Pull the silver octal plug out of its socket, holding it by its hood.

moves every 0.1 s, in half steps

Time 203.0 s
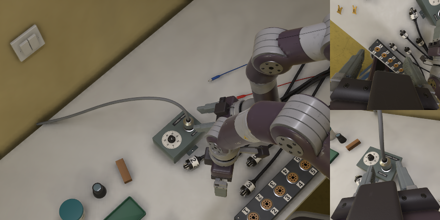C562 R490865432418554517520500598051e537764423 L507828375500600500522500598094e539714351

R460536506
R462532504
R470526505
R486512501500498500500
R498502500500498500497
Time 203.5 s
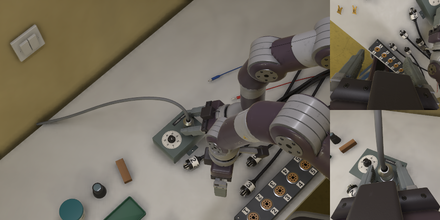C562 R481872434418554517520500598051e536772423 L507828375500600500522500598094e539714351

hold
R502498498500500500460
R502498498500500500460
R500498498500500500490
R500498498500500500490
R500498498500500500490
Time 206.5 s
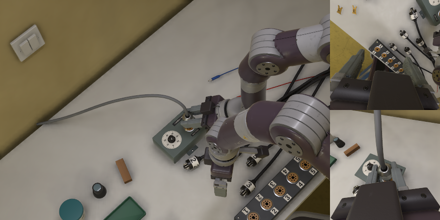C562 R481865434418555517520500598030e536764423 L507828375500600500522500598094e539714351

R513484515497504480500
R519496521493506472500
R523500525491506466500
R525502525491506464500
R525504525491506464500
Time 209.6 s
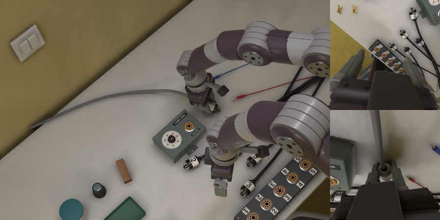C562 R501887454523597490537501593030e532782440 L507828375500600500522500598094e539714351

hold
hold
hold
hold
hold
R502496498502500500517
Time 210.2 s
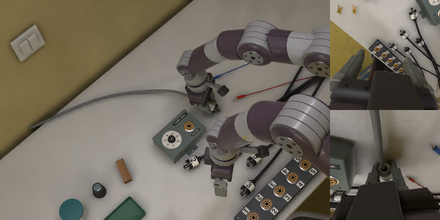C562 R501887454522597490537501593031e532781440 L507828375500600500522500598094e539714351

hold
R502496498
R502494498
R502490498
R502478498
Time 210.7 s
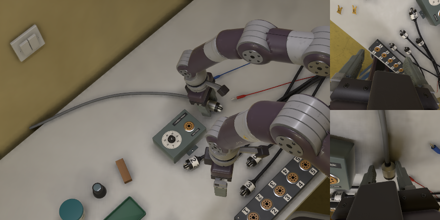C562 R501886454522597491537500593047e532780440 L507828375500600500522500598094e539714351

R502464496
R504442496500500502500
R506426494500500504518
R516418491504500510500
R529418487507500516536
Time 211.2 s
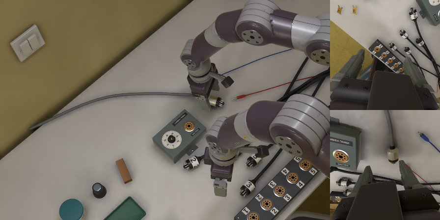C562 R503870453516598493536501593080e531760441 L507828375500600500522500598094e539714351

R539424484509500520500
R541432482511500522509
R535450483509500518500
R525466487506500512500
R512482492502500506500
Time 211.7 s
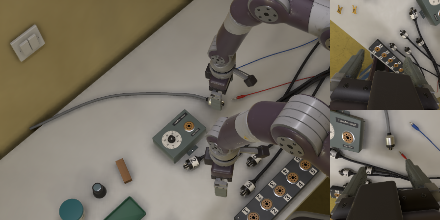C562 R511857449500600500536500593094e536736438 L507828375500600500522500598094e539714351

hold
hold
hold
hold
hold
hold
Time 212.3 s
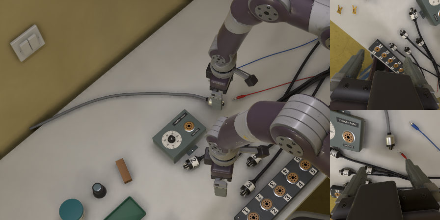C562 R511857449500600500536500593094e537735438 L507828375500600500522500598094e539714351

R502498498
hold
hold
hold
hold
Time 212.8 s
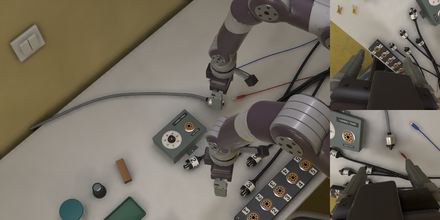C562 R511857449500600500536500593094e537735438 L507828375500600500522500598094e539714351

hold
hold
hold
hold
hold
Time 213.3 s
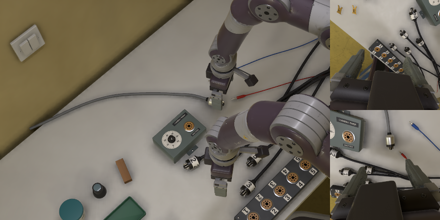C562 R511857449500600500536500593094e537735438 L507828375500600500522500598094e539714351

done
